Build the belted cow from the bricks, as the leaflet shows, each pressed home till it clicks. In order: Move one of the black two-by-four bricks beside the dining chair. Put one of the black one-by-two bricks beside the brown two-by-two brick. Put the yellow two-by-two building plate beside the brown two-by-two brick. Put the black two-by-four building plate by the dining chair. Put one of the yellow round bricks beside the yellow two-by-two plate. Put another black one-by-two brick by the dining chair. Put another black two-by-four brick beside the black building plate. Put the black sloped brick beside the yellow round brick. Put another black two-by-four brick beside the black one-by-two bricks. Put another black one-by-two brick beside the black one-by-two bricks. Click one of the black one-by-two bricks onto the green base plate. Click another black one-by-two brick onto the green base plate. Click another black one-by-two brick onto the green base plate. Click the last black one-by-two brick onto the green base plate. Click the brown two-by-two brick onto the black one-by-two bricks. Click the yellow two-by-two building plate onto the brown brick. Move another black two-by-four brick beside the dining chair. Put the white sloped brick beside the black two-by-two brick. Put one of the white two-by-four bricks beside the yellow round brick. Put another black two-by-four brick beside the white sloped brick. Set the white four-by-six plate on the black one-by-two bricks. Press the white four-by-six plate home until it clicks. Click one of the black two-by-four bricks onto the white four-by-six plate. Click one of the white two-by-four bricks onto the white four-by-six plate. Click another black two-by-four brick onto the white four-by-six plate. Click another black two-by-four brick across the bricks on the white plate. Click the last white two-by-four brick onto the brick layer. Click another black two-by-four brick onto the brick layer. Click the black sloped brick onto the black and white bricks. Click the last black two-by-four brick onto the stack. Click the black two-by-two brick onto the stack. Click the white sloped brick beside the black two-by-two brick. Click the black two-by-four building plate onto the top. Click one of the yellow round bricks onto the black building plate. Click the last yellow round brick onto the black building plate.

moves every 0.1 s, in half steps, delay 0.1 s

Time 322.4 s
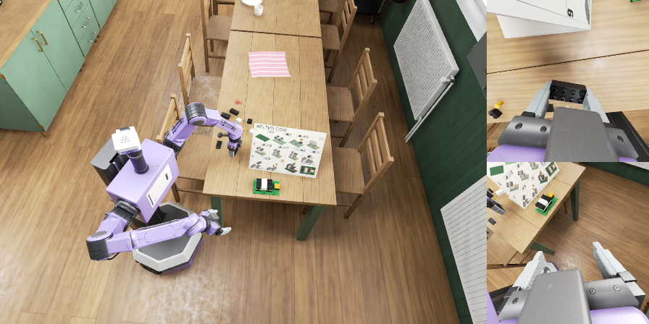C557 R488839383551576540562500422094e380793336 L499903521500600501463501407062e452784493

L577480366498476501500
L586486371498474501500
L595490377497474500500
L605494382499474498500
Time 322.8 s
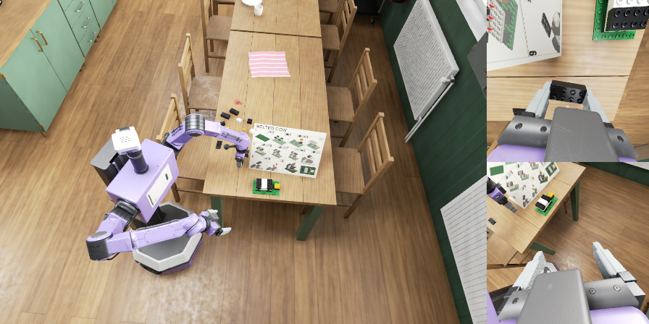C557 R488839383551576540562500422094e380793336 L510899501500600501476501403062e452787478

L610496386499476498500
L610502393499478498500
L603506401499478498500e550560463
L585520420499482498500e547560470
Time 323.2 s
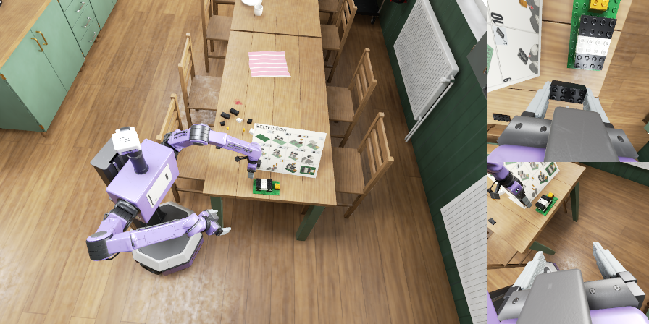C557 R488839383551576540562500422094e380793336 L528899481500600501490501401062e460796469

L558538444e543554478
L533544468499494498500
L516534485
hold
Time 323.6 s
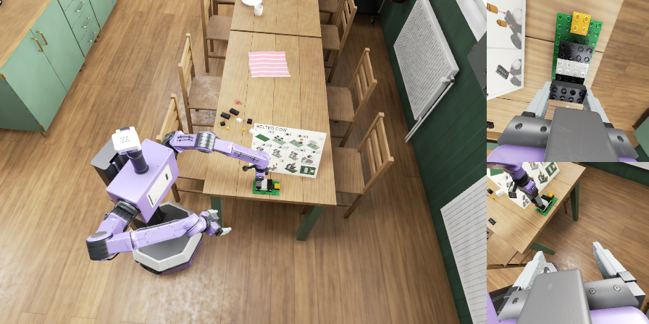C557 R488839383551576540562500422094e380793336 L536904474500600500495500400062e465803466

hold
hold
hold
L501508502
L501514502
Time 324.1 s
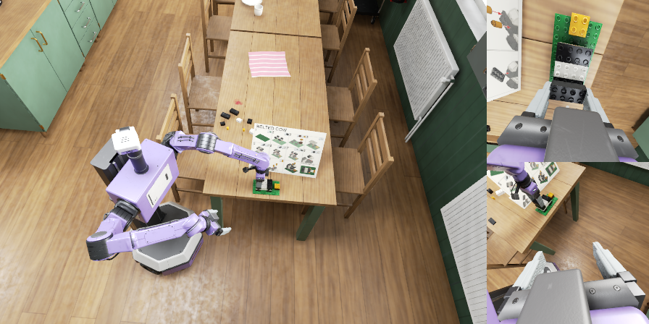C557 R488839383551576540562500422094e380793336 L536905474500600500495500400062e466804466

L501516502
L501512502
hold
hold
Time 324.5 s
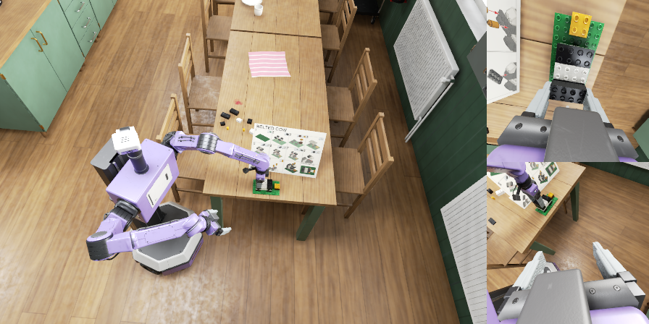C557 R488839383551576540562500422094e380793336 L536907474500600500495500400062e467805466

L500502500
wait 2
L500506500
L500510500
L500516500
L500520500
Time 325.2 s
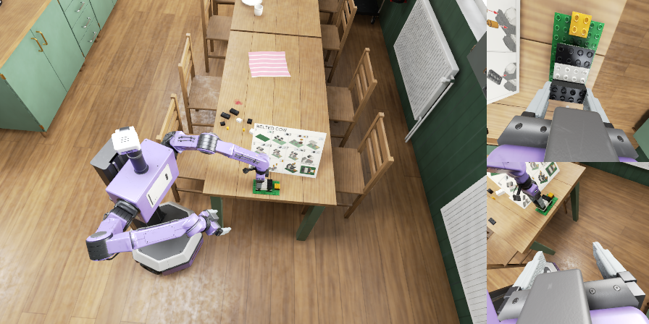C557 R488839383551576540562500422094e380793336 L536908474501600500495500400062e467805466

L500526500
L500530500
hold
hold
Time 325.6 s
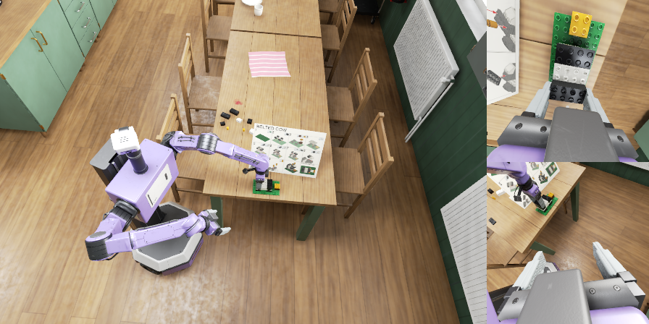C557 R487839383551576541562500422094e380793336 L536908474501600500495500400062e468806466

hold
L500512500
L500502500
L500500500
L500500500498500501510
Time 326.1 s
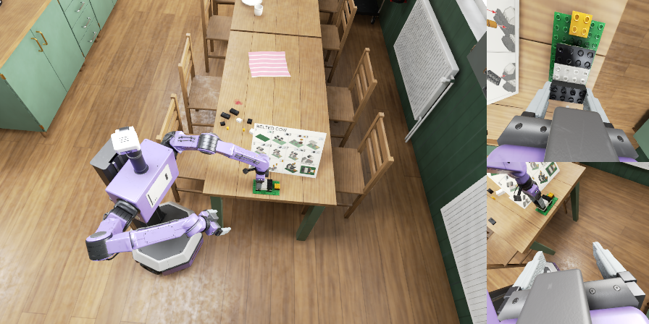C557 R488839383551576540562500422094e380793336 L536908474500600500495500400062e468806466

L500500500500500500509
hold
hold
L500494500
L500470500
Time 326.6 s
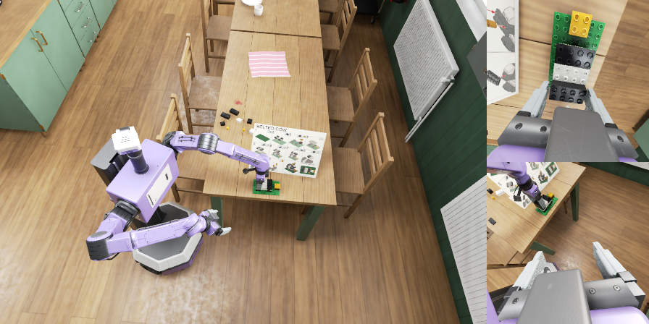C557 R488839383551576540562500422094e380793336 L536908474500600500495500400071e468806466

L495444506500498500512
L471434531500490500500e462456506
L441442559498482501500e450446510
L414466586498474501500
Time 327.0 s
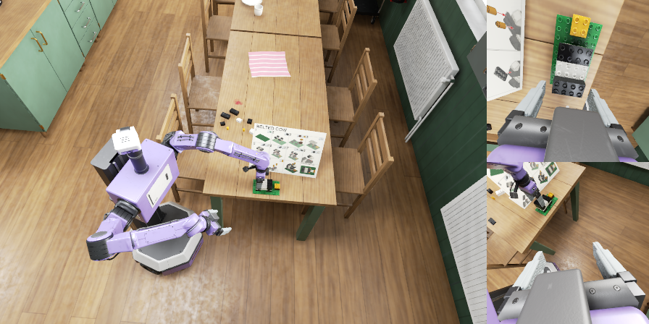C557 R488839383550576541562500422094e380793336 L535901476501600500498500400083e463800467

L400488600498470501500
L396504608501468502500
L392512610501468502500
L395516613501468502500e473468530
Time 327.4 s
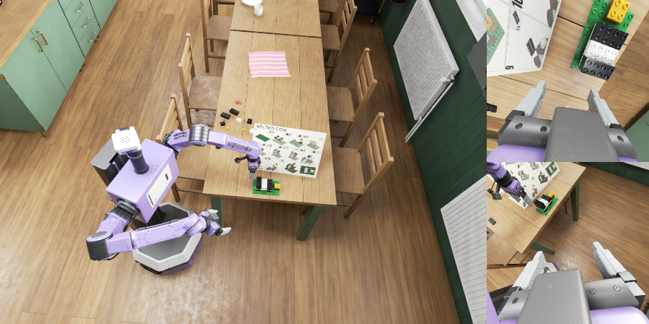C557 R488839383551576541562500422094e380793336 L520898491501600500513499401083e456792471

L398516618501466502500e482472536
L410516624501464502500e495480544
L423516632501464502500e509486556
L442516640500464500500e525496567
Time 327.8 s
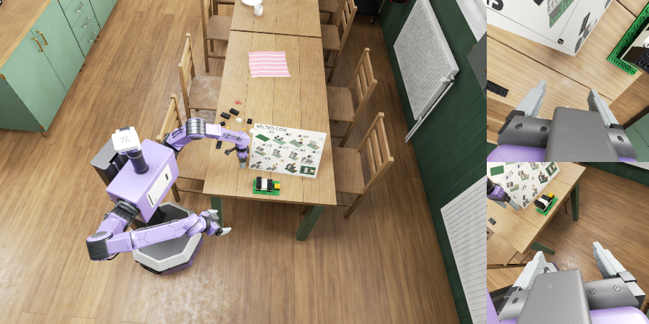C557 R488839383551576541562500422094e380793336 L507901507500600500528500404083e454789476

L460518647500464500500
L479518653501464502500
L496518655501464502500
L510516654503464500500
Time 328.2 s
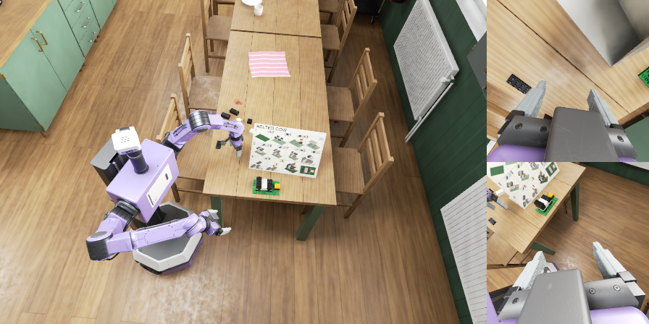C557 R488839383551576541562500422094e380793336 L499903529501600499546499411083e458788487

L520516654503466500500
L532514653503466500500
L544514649503466500500e554566589
L563516642503464500500e553578585
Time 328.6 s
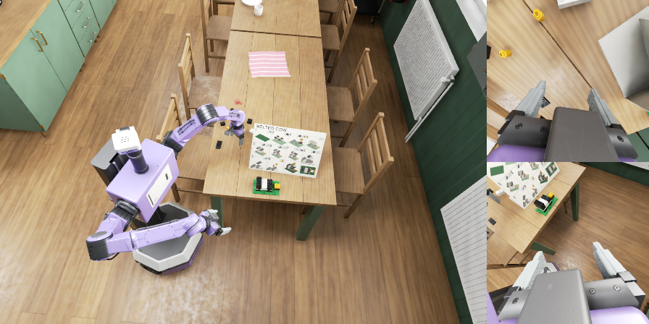C557 R488839383551576541562500422094e380793336 L502906555500600499564499423083e468796505

L583516628503462500500e554588579
L608516599502462499500e551594569
L624516570502464499500
L620520541502470499500
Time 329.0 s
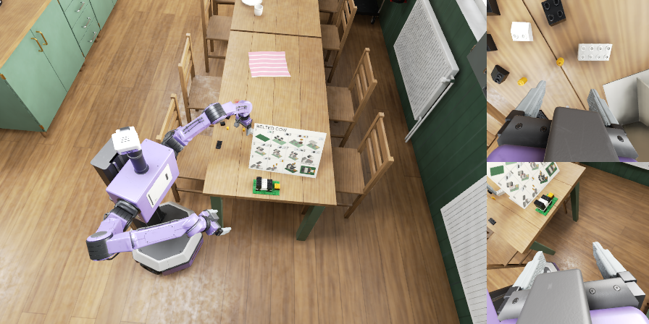C557 R488839383551576540562500422094e380793336 L515908574499600499578500437083e476810517

L601524522502476499500
L566520511
L536512505
hold
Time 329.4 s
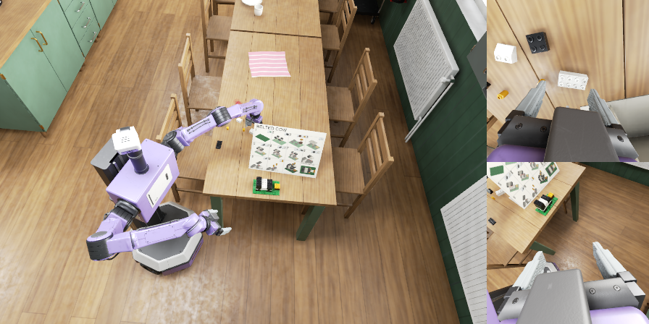C557 R488839383551576540562500422094e380793336 L530912577499600500585500448083e480821521

hold
hold
hold
L503512500
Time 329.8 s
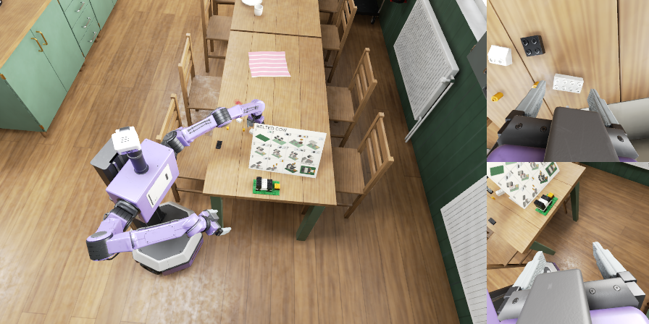C557 R488839383551576540562500422094e380793336 L531912578500600500585500448083e480821521

L504526499500500500495
L502536499
L502538499
L502538499
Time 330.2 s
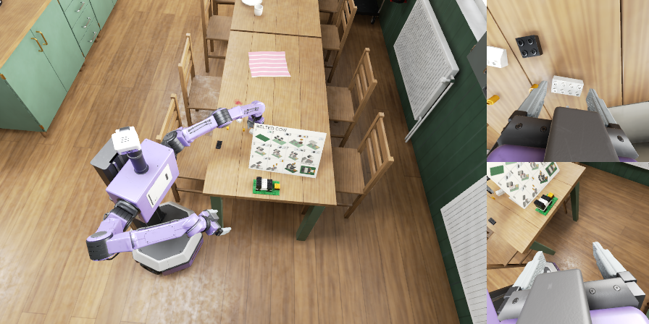C557 R488839383551576540562500422094e380793336 L531916578500600500585500448078e481824522

L500534500
L500526500
hold
hold
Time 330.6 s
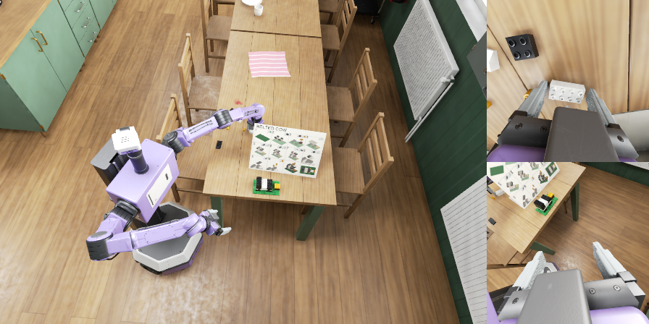C557 R488839383551576540562500422094e380793336 L531921577500600500585500448078e482826523

L500500500
hold
L500498500500498500460
L500500500500498500460
L500500500500500500460
hold
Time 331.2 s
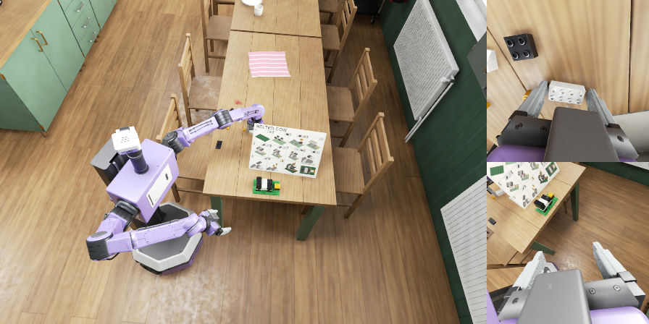C557 R488839383551576540562500422094e380793336 L531921578500600500586500448078e482826523

hold
hold
L500498500500500500460
L500500500500500500490
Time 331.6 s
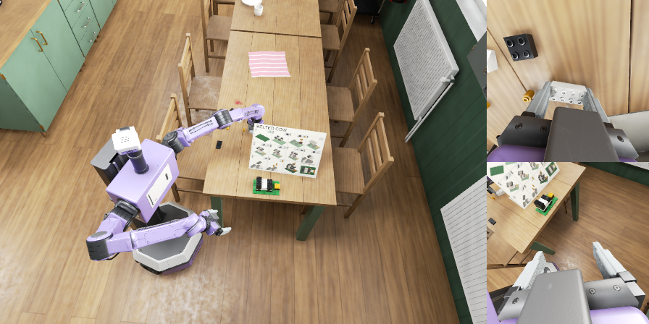C557 R488839383551576540562500422094e380793336 L531921578500600500585500448062e482827523

L499484498500500500490
L495458496500500500490
L478438484500506500500
L444432462500514500500e479412448
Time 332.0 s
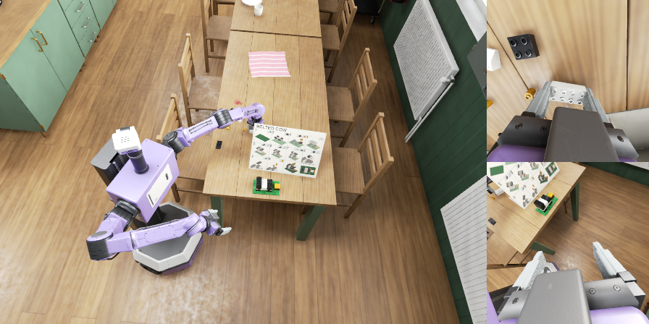C557 R488839383551576540562500422094e380793336 L531918577500600500585500448062e481825522

L413442443500522500500
L388458426500526500500
L382470415501530502500
L386478403501532502500
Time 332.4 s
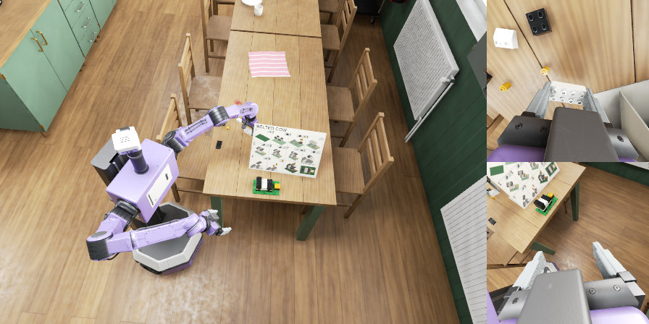C557 R488839383550576540562500422094e380793336 L519909569501600500579499439062e477811514

L402480388500536503500
L423480373500536503500e444430415
L446480361500538503500e448444409
L469482354498536501500e450456405
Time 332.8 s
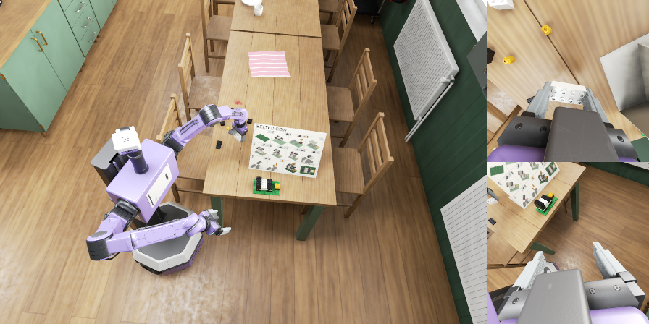C557 R488839383550576540562500422094e380793336 L504906552501600501567500426062e468796503

L486482351498536501500
L501484350498534501500
L512484349498534501500
L519484348498534501500
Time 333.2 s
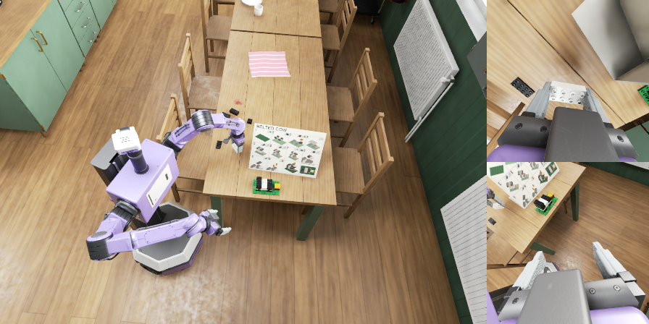C557 R488839383550576540562500422094e380793336 L502903527501600501550500413062e459789484

L528484350498534501500
L540484353498534501500e468504427
L555482359498534501500
L570482366498534501500
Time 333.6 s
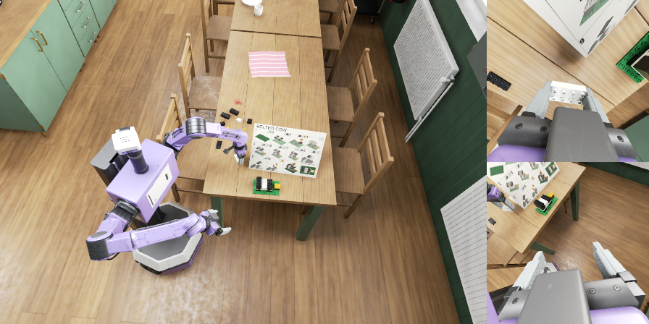C557 R488839383551576540562500422094e380793336 L507900504500600501534500406062e453789473

L587482376498536501500
L602484389500536500500
L616484404499534498500e548542484
L626484419499534498500e561550495
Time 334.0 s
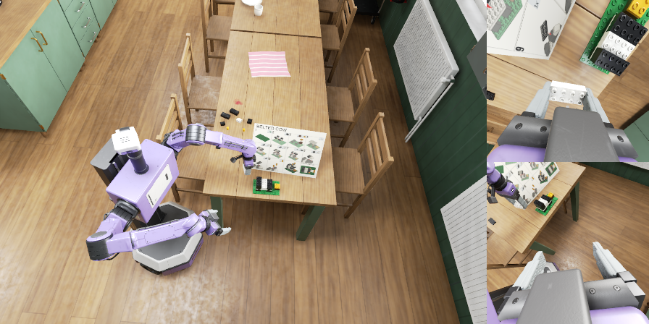C557 R488839383551576540562500422094e380793336 L522897486500600501515501401062e456794468

L628488430499532498500e570556503
L625492440499528498500e572562509
L601508452499524498500
L572530466499516498500
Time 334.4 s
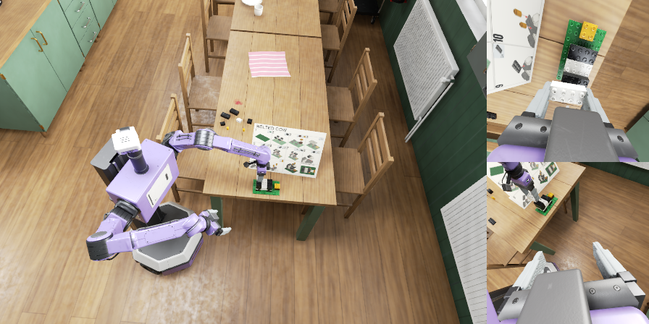C557 R488839383551576540562500422094e380793336 L541896476500600500500500400062e466803468

L540540480
L518532491
L508518497500502500500
hold
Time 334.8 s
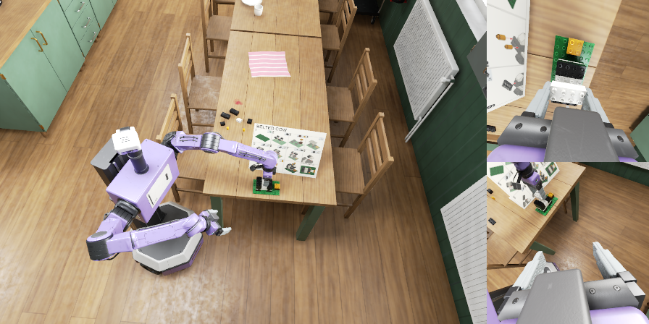C557 R488839383551576540562500422094e380793336 L546901474500600500496500400062e470807469

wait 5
L498498501
hold
hold
hold
L497512500
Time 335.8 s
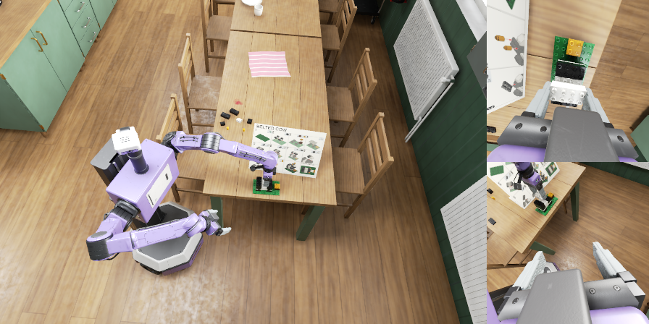C557 R488839383551576540562500422094e380793336 L546901474500600500495500400062e471808469

L496524501
L494536499
L496538501
L497530500
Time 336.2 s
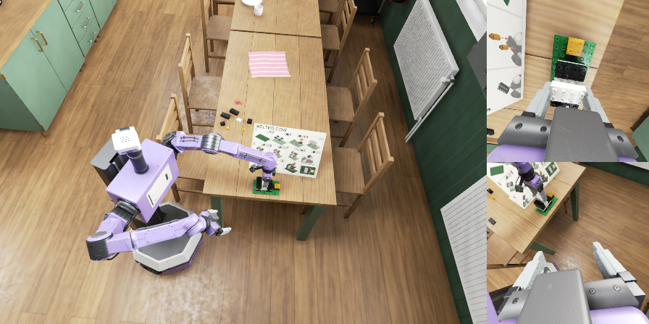C557 R488839383551576540562500422094e380793336 L545904474500600500495500400062e472809469

L497518500
hold
hold
hold
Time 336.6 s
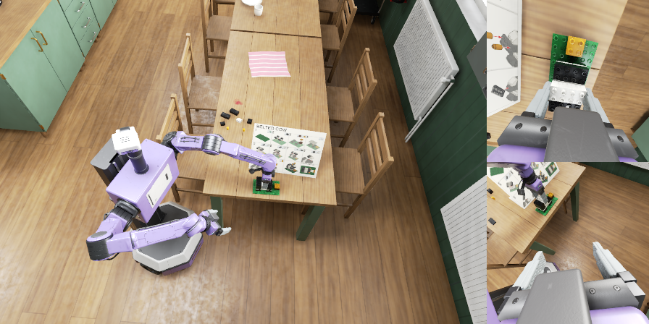C557 R488839383551576540562500422094e380793336 L545907474500600500495500400062e472810468

hold
L500506500
L500512500
L500516500
L500522500
L500526500
L500532500
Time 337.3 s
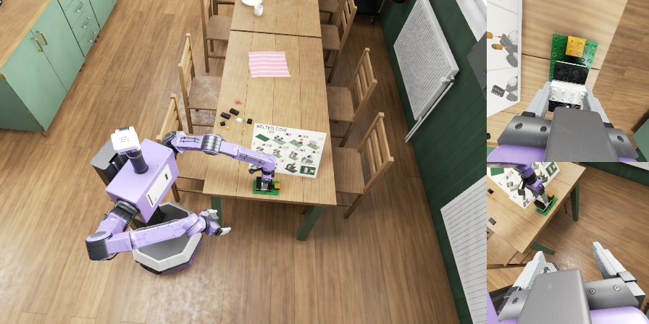C557 R488839383551576540562500422094e380793336 L545908474501600500495500400062e473811468

hold
hold
hold
L500514500
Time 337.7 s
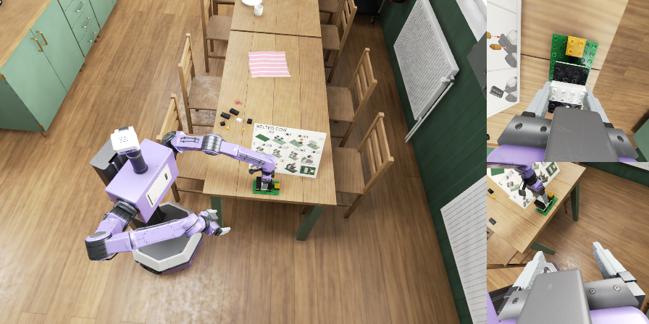C557 R487839383551576541562500422094e380793336 L545908474500600500495500400062e473811469

L500504500
L500500500
L500500500500500500510
L500500500500500500509
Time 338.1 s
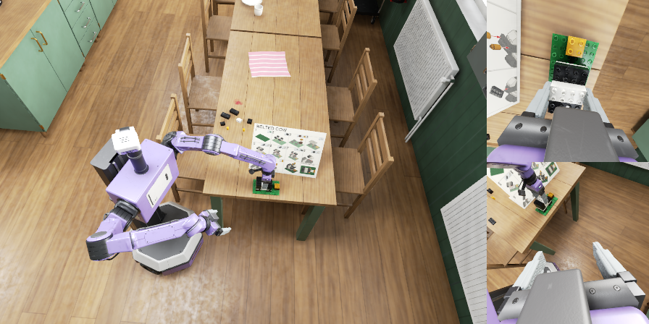C557 R488840383551576540562500422094e380793336 L545908474500600500495500400065e473811469

L500494500
L498470501
L494444505500498500512
L468434524500492500500e463450500
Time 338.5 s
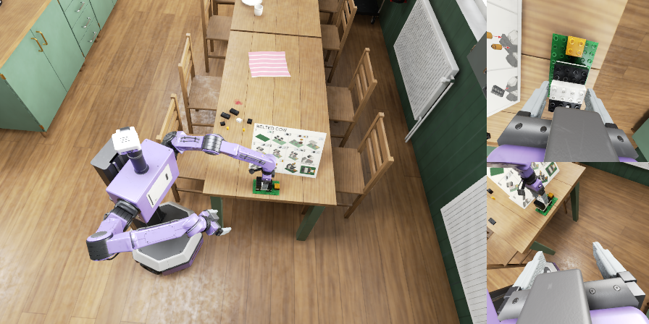C557 R488839383551576540562500422094e380793336 L545907474500600500495500400071e472810469

L437440547500486500500e447436499
L407464569500480500500e438432501
L392484583500476500500e439436505
L384502589498472501500e443442510
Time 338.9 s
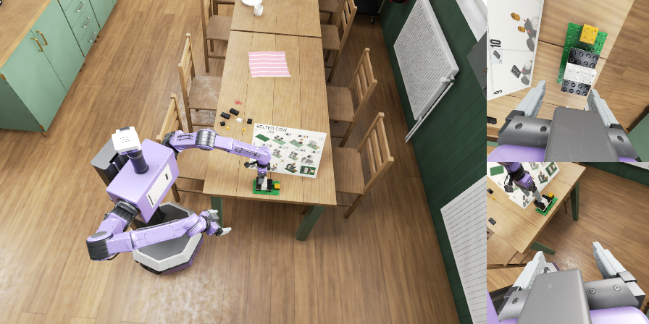C557 R488839383550576541562500422094e380793336 L536898481501600500503500400083e465801469

L382510593498472501500
L384512599500472503500
L392512606501472502500
L403512614501470502500
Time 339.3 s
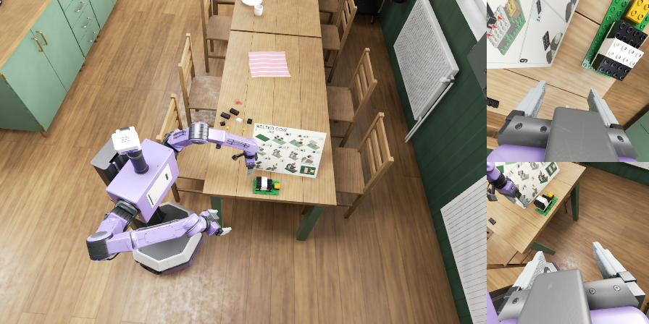C557 R488839383550576541562500422094e380793336 L516899497500600499519499402083e456791473

L415514623501470502500e493480545
L431514631501470502500e508488554
L443514637501470502500e518496561
L456514642500470500500e528502571
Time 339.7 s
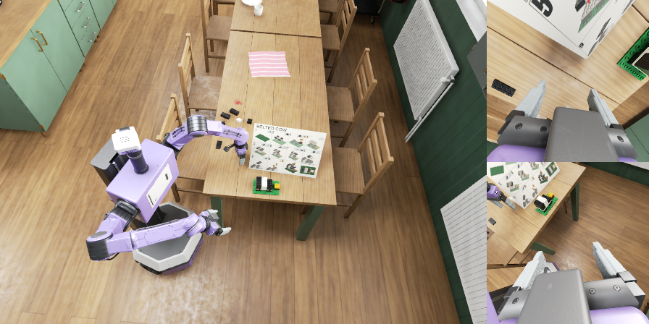C557 R488839383551576541562500422094e380793336 L504901517500600500535499406083e456788481

L464514646500470500500e533508578
L474514649503470500500e538514584
L481512652503472500500e537522587
L486512652503472500500
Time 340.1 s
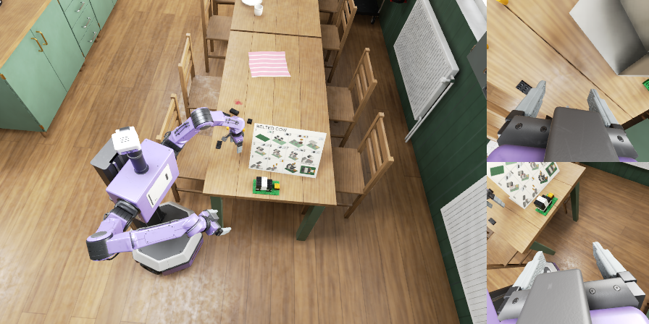C557 R488839383551576541562500422094e380793336 L500903539500600499549499413083e461790494

L489512653503472500500
L490512654503472500500
L490512654503472500500
L491512656501472502500
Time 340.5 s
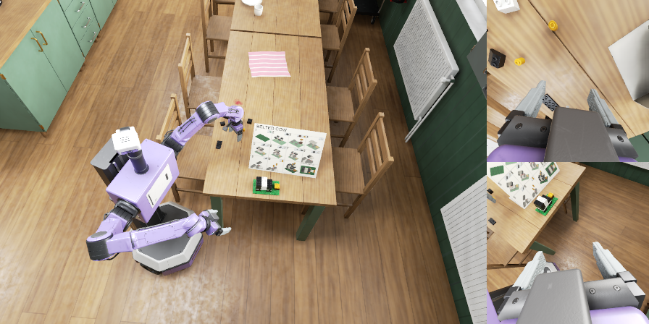C557 R488839383551576541562500422094e380793336 L498905563500600499561500421083e466795509

L493510655500472500500
L492510653502474499500e516562598
L492510653502474499500
L492512653503472500500
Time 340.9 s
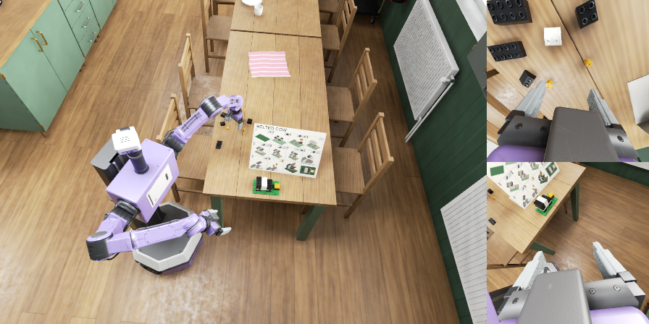C557 R488839383551576541562500422094e380793336 L497907586500600499572499431083e468804524

L492512653503472500500
L492512653503472500500
L494512649502474499500
L494516629502478499500
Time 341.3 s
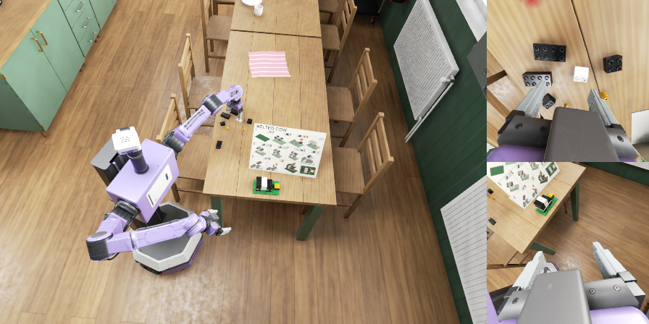C557 R488839383551576541562500422094e380793336 L496909606500600499581500441083e468813536

L495520601502482499500
L496518565
hold
hold
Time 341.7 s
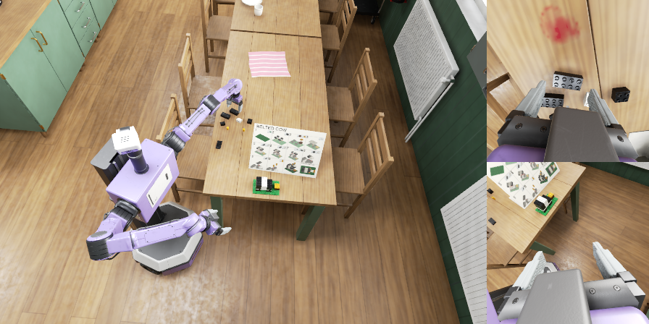C557 R488839383551576540562500422094e380793336 L495912622500600499586500449083e463827549

hold
hold
hold
L502512499500498500500
L503524498500498500495
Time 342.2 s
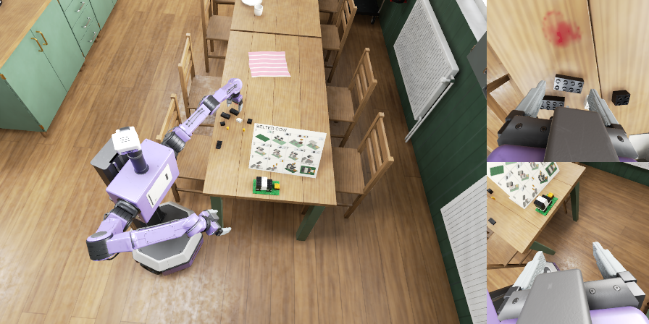C557 R488839383551576540562500422094e380793336 L495912623500600500586500449083e462829551

L503534498
L502538499
L500538500
L500534500
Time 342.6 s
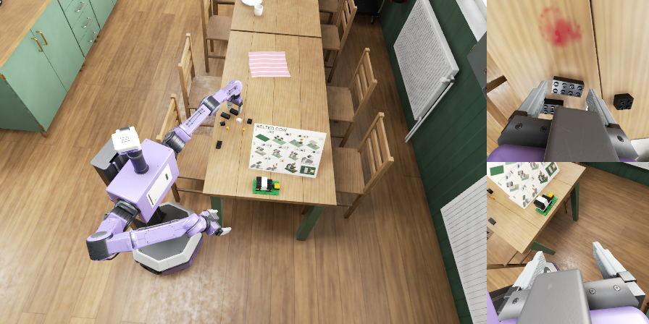C557 R488839383551576540562500422094e380793336 L496917622500600500586500450078e462832552

L500524500
L500514500502500499500
hold
hold
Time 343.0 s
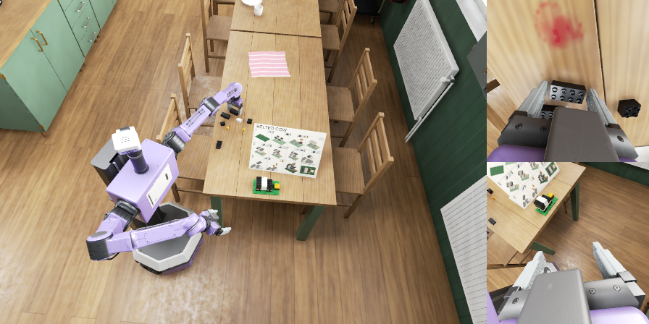C557 R488839383551576540562500422094e380793336 L496921622500600500587500450078e462834552

hold
L500498500500500500460
L500500500500500500460
L500500500500500500460
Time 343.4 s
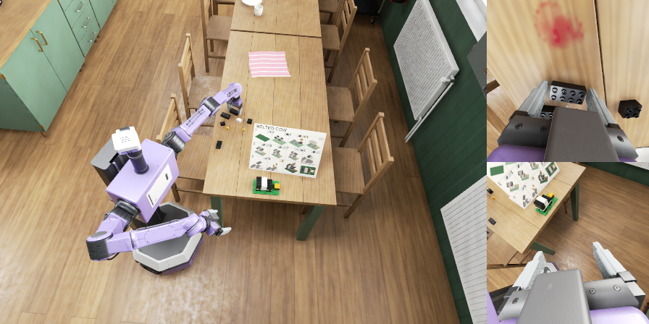C557 R488839383551576540562500422094e380793336 L496921622500600500586500450064e462834552

L500500500500500500490
L499494498500500500490
L499472496500500500490
L502446486500502500500
